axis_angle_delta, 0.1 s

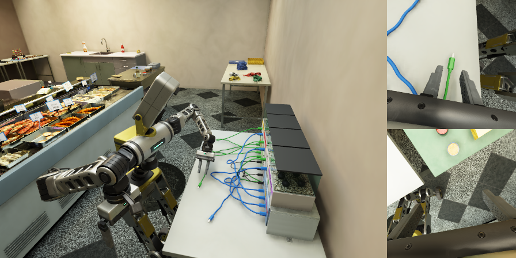R 351 -460 360, 0 0 -100, 0 -100 0, 110. L 256 210 74, 12 -66 -75, -98 -18 0, 32. Base. Camera 760 -751 911, -45 77 -45, 87 50 -2

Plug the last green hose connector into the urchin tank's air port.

right position: 0.0 0.0 0.0
left position: -0.2 -0.7 -0.9; rotation: -0.89 -0.27 -0.37 0.3
